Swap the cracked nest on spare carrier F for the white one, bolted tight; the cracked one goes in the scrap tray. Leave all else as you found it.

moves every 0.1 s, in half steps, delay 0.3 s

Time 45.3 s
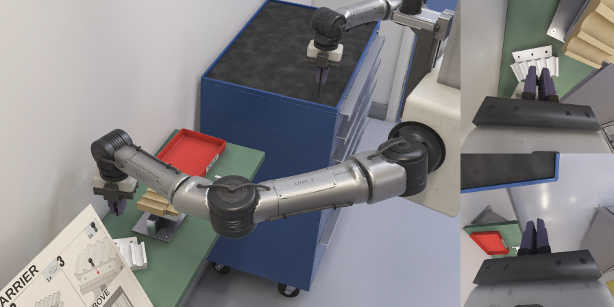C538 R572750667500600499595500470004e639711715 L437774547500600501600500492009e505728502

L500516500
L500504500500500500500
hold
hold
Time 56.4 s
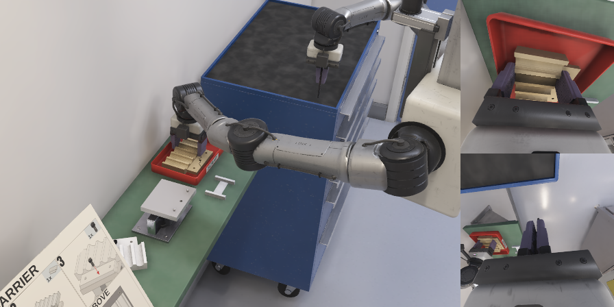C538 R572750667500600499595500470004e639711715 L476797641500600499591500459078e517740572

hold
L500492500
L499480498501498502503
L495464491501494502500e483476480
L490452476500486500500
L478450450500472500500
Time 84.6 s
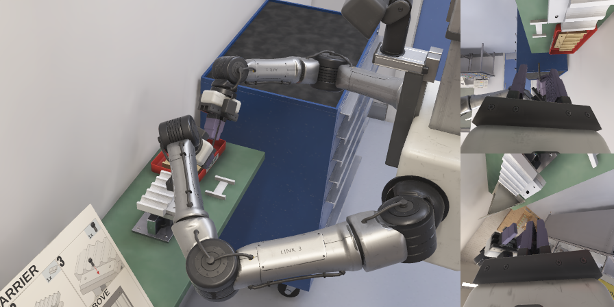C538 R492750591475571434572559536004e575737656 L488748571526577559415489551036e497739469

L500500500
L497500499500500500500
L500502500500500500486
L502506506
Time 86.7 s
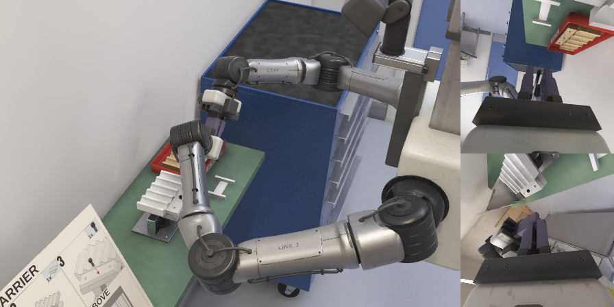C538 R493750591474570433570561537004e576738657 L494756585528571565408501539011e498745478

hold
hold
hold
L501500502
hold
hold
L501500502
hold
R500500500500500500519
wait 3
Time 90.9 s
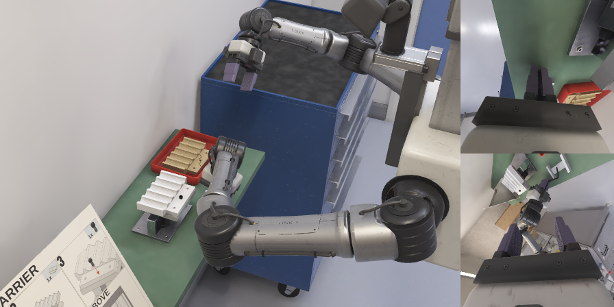C538 R509735631474570433570561537059e597730671 L496798584482598510414479546004e500744498

hold
hold
hold
hold
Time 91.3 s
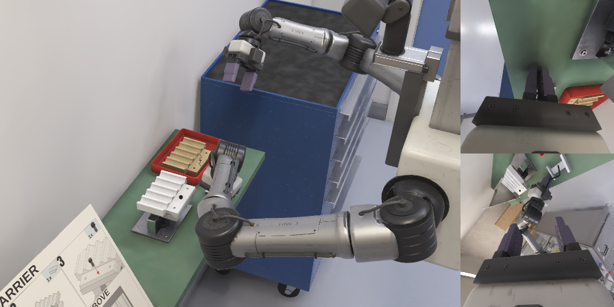C538 R509735631474570433570561537059e597730671 L496800584481598510414479546011e500746498

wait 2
L502490499
L504478499
L506456498e490472495
L507436496500500500540e487462493
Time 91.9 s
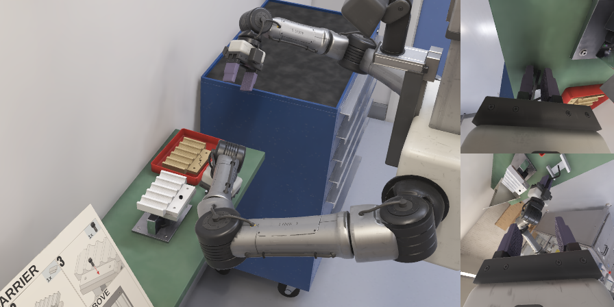C538 R509735631474570433570561537059e597730671 L496800584481598510414479546017e501746498

L506416492500500500540e486456490
L506404486500500500540e486450488
L506406467500500500540
L508412447500500500539
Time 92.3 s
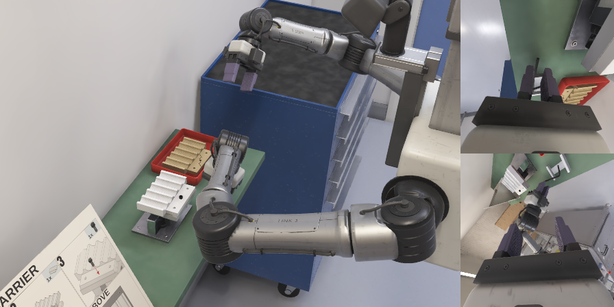C538 R509735631474570433570561537059e597730671 L497789583481598511414478546017e499741497

L510420426
L515426414
L514432412e492460423
L514438418
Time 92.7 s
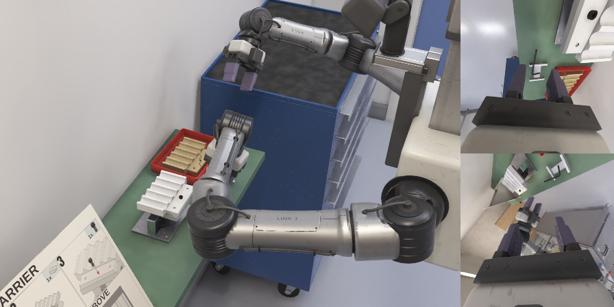C538 R509735631474570433570561537059e597730671 L498772577481598511414478546039e496732491

L509452436
L507468456
L504484480
hold
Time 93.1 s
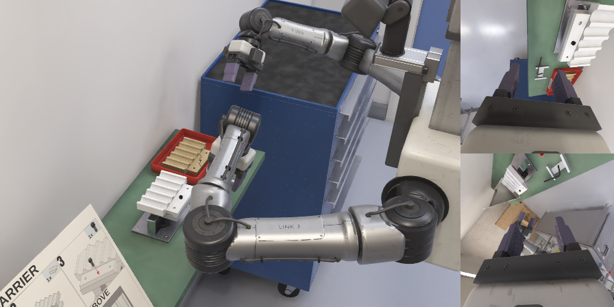C538 R509735631474570433570561537059e597730671 L502756558481597511414478546060e494724475

L500500500
hold
hold
hold
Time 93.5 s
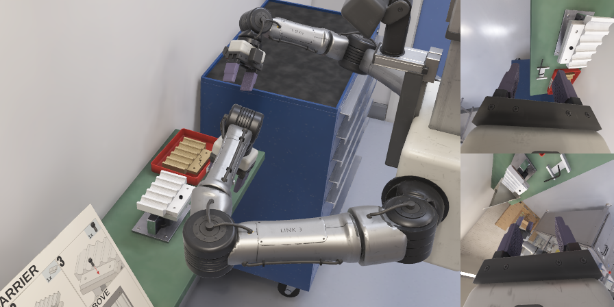C538 R509735631474570433570561537059e597730671 L502753554481598511414478546060e494722470

hold
hold
hold
hold
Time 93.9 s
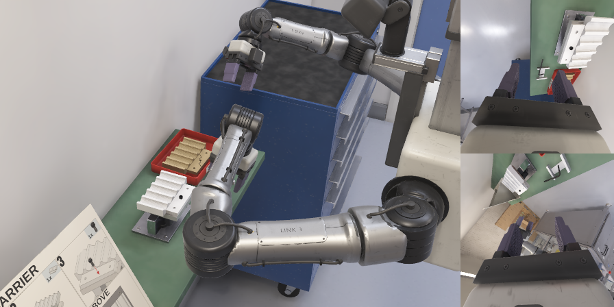C538 R509735631474570433570561537059e597730671 L502754554481598511414478546060e494722470

hold
hold
hold
hold
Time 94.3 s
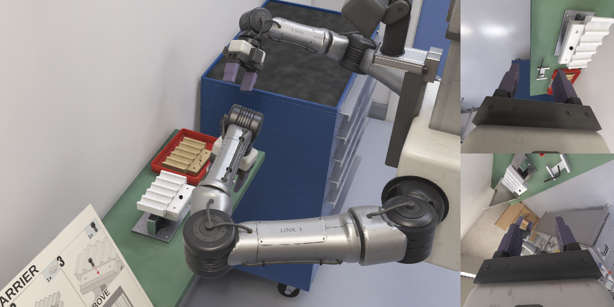C538 R509735631474570433570561537059e597730671 L502754554481598511414478546060e494722470

done
